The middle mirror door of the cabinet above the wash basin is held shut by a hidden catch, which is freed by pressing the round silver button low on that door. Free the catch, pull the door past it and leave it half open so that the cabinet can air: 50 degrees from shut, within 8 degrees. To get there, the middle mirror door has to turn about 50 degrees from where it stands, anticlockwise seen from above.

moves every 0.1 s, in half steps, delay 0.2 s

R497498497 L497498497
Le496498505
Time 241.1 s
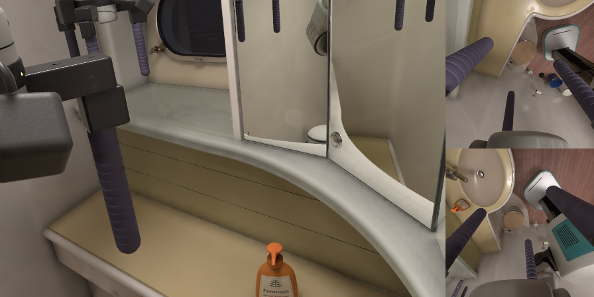C525 R465545296500600500508500400116e456512203 L446545421500600500508500400116e416485327

Le485492509
Le478488510
Le476486511
L509500493502502496460
L532508488506506492460e512508483
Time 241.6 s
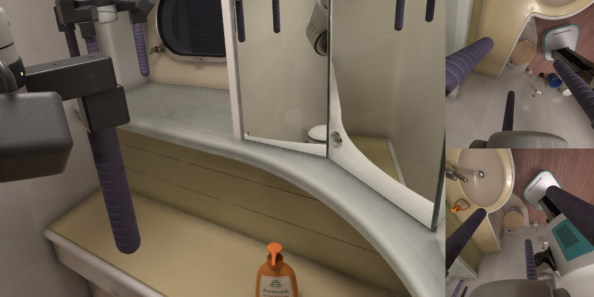C525 R465545296500600500508500400116e456512203 L446546421500600500508500400116e412483328

L559518480511510485460e521514468
L584524473514512478460e518512460
L592528468516514474460e510510461
L592528468516514474460e496504468
L593528471516514474460e484496482
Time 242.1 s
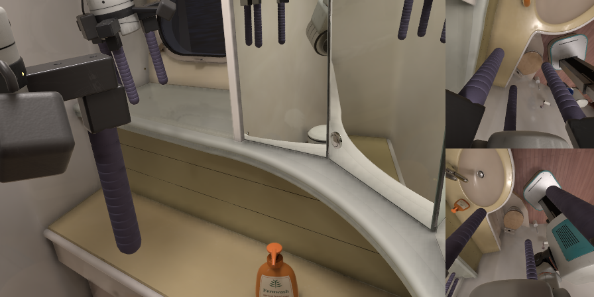C525 R465545296500600500508500400116e456512203 L459550417511599507501506400076e413484322

L593526471516516474478e487496485
L594528469516516472500e485496494
L597528468516516472500e493498497
L597526468516516474500
L597524468516514474500
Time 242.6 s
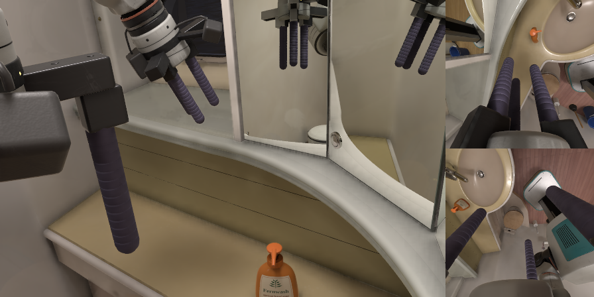C525 R465545296500600500508500400116e456512203 L489559408538591518489524404035e410484317

L595526467516514472500e513506506
L593526466516516472500e514504517
L583522470513514475500e513500530
L566516479511510481500e511498535
L541510485508508486500e507498529
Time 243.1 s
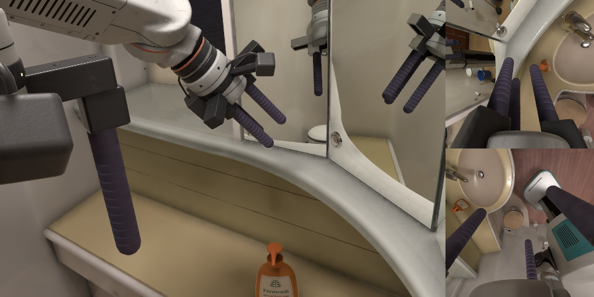C525 R465545296500600500508500400116e456512203 L513567401559577523484540410035e412485317

L517500492
hold
hold
hold
hold
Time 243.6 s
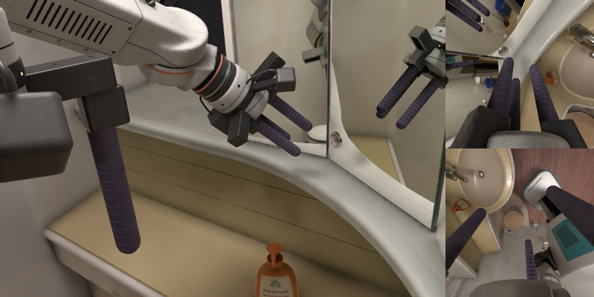C525 R465545296500600500508500400116e456512203 L523569398568570524483547413035e413484322

hold
L497498497
hold
hold
L496496498
hold
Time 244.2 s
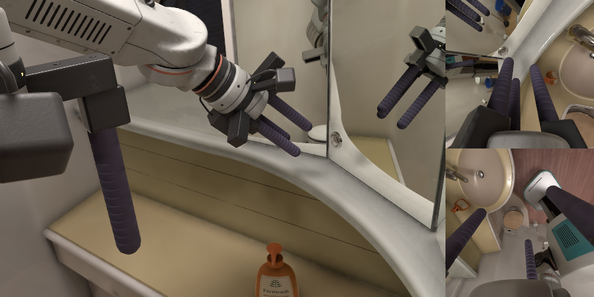C525 R465545296500600500508500400116e456512203 L523569397568570524483546413035e413484322

L500500500
L513512506
L528524512499500497500
L539534515
L541540516
L539530515
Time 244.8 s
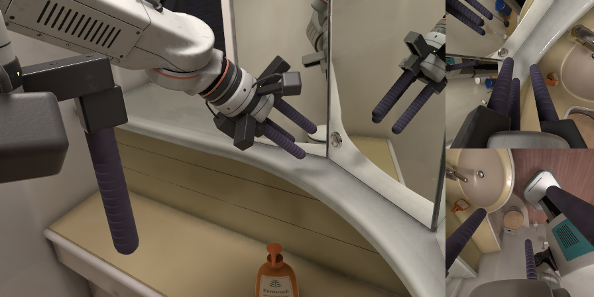C525 R465545296500600500508500400116e456512203 L525571398568570524483546413035e416485326

L533518510
L526508505e536524503
L520500504e530522496
L514498502e522516501
L508496501e514512502
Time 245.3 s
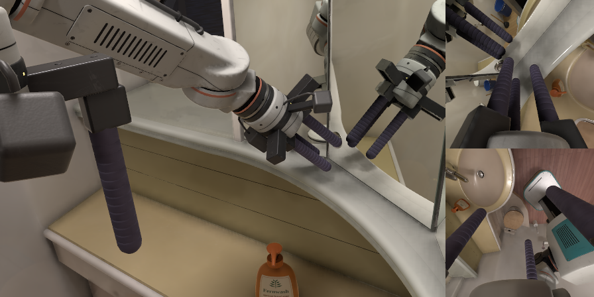C525 R465545296500600500508500400116e456512203 L537580403568569523483546413035e425490332

L506496502e512508503
Le508506501
hold
R498500499
L500496500
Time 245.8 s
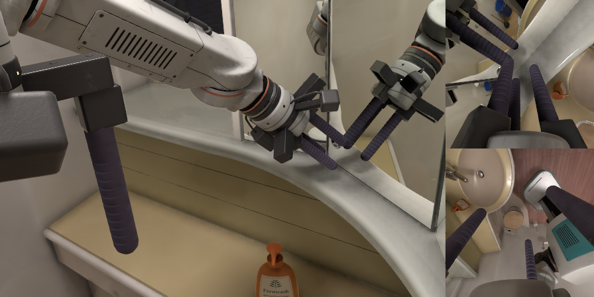C525 R465545296500600500508500400116e456512203 L539580404568569524484546413034e428492332

L491496496
L482496492500500500500
L474496495496494498500
L473494501491490496500
L483496514485486494500
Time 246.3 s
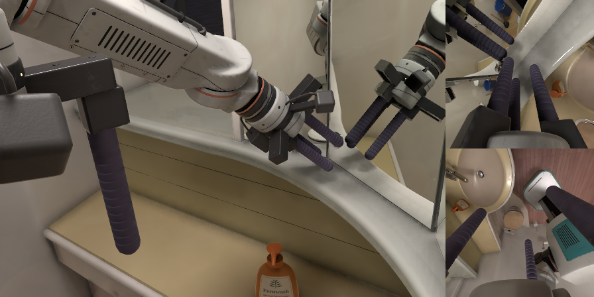C525 R465545296500600500508500400116e456512203 L537580403568569524484546413035e426491331

L496498524483484495500
L508500523488488497500
L514498513
L513496506
L508494501
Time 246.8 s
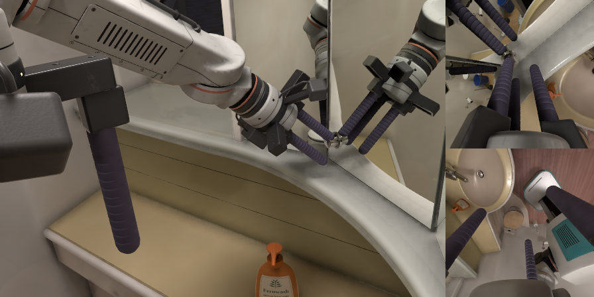C525 R465545296500600500508500400116e456512203 L536580408568570524496535407035e425490334

L503496499
hold
hold
L498498499501500498475
hold
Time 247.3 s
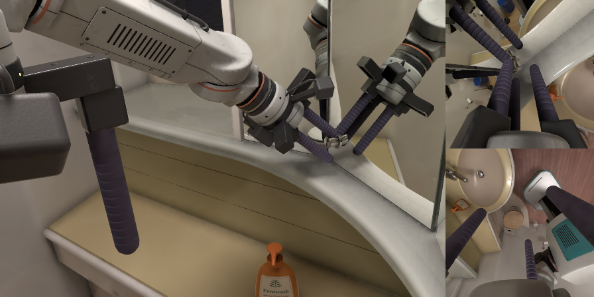C525 R465545296500600500508500400116e456512203 L538580408568570524496536407035e427492335

hold
hold
hold
L496498498
hold
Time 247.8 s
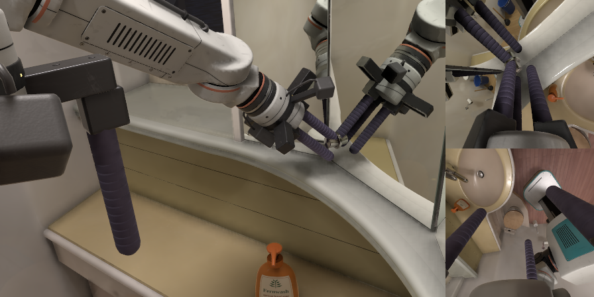C525 R465545296500600500508500400116e456512203 L538580408568569524496536407023e427492335

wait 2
L488498497
L482498492498498499500
L476498490493496497500
L473498486485492494500
L472498484479486489500
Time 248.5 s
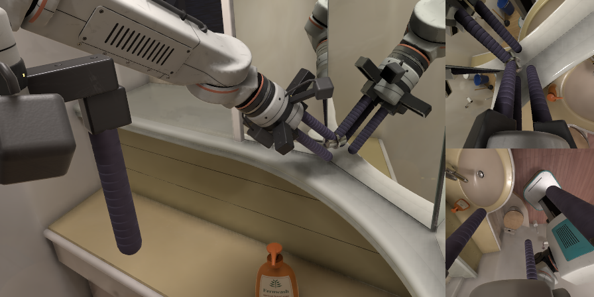C525 R466545296500600500508500400116e456512203 L537580408568569525498536407023e426491334

L471498481471482485500e473482521
L470496478468480484500
L469496476468480484500
L468494473470480485500
L467494470470480485500e465484515
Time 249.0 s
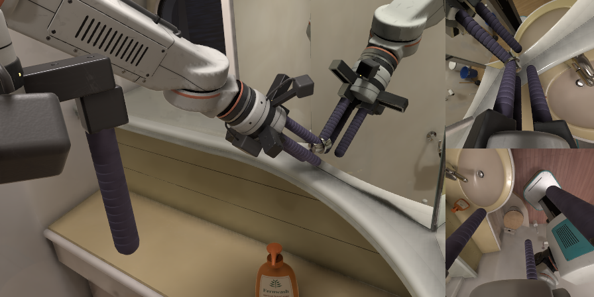C525 R465545296500600500508500400116e456512203 L531580404570567524513522403024e419486336

L466494468470480485500e474488500
L467494466467480486500e480490487
L468494462468480484500
L469494460468482484500
L469494456466482483500
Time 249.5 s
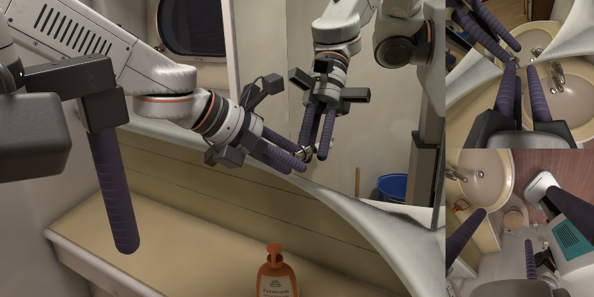C525 R465545296500600500508500400116e456512203 L522580395574564522534492406024e409481335

L471494452466482483500
L470494448468484484500
L473496442470486485500
L478496445473488486500
L484496452477492488500
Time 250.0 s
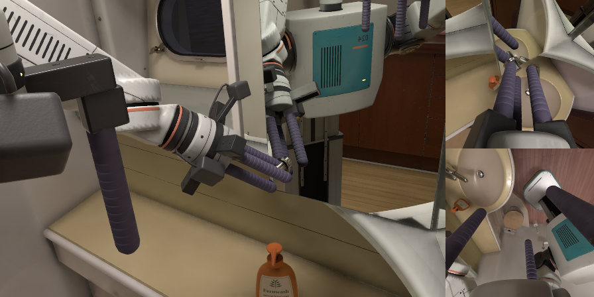C525 R465545296500600500508500400116e456512203 L515579385578560518546464419024e401478329

L489496465481496488500
L494496478487498490500
L498498488
hold
hold
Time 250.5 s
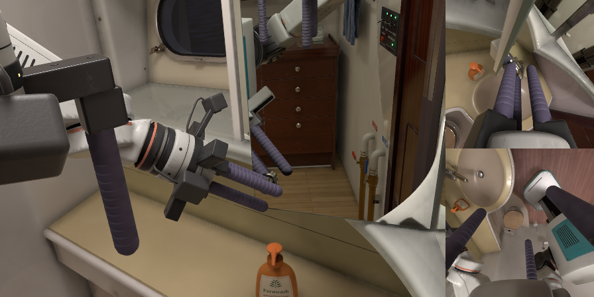C525 R465545296500600500508500400116e456512203 L510578373582555515550445433023e396477323

hold
L501498498497502497511
R498498499
hold
hold
hold
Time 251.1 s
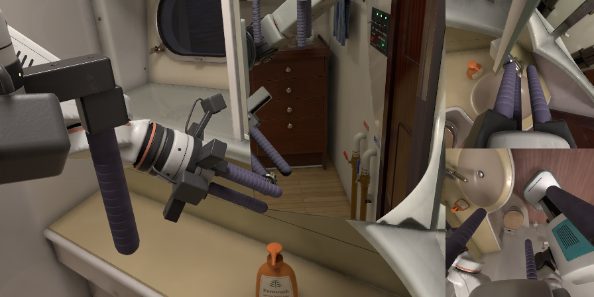C525 R465545296500600500508500400116e456512203 L510578372582555514549444433027e395477324

L496496498501500498500
L495498491
L492500477498502499500e509506475
L494502463494508499500e509506475
L497506451490514498500e507502494
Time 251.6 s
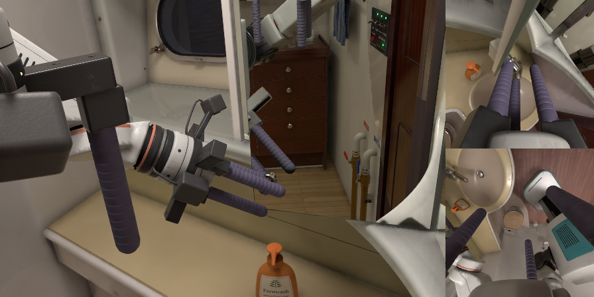C525 R465545296500600500508500400116e456512204 L510579372583554514548443433035e396477323

L499510443486518498540e505498518
L498512440485520500540e503496534
L499512447485520500540e506496546
L501510457487520501540
L504506471490516502540
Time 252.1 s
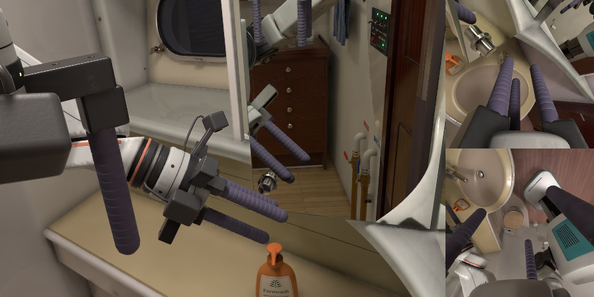C525 R465545296500600500508500400116e456512203 L510581358584554497539436434044e396477323

L501502487496508500540
hold
hold
hold
hold
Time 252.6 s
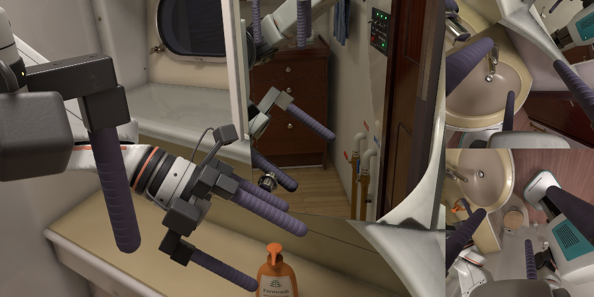C525 R465545296500600500508500400116e456512203 L510583352583554484532431435116e397477331

hold
hold
hold
hold
hold
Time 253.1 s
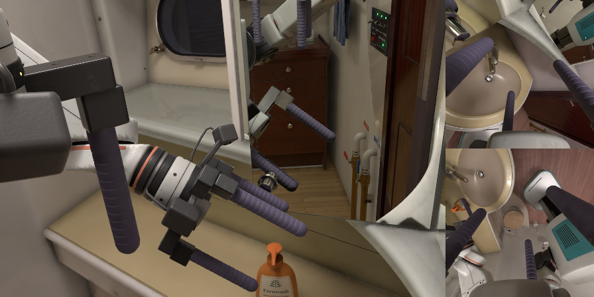C525 R465545296500600500508500400116e456512203 L510583352583554484532431435116e397477331

hold
hold
hold
hold
hold
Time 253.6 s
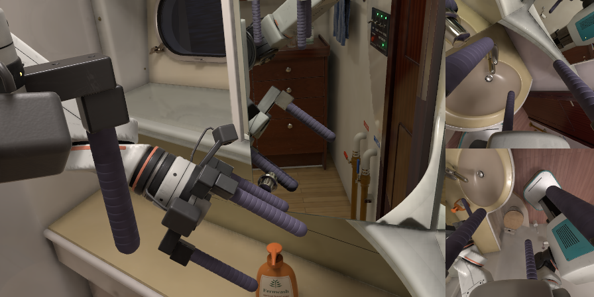C525 R465545296500600500508500400116e456512204 L510583352583554484532431435116e397477331

done
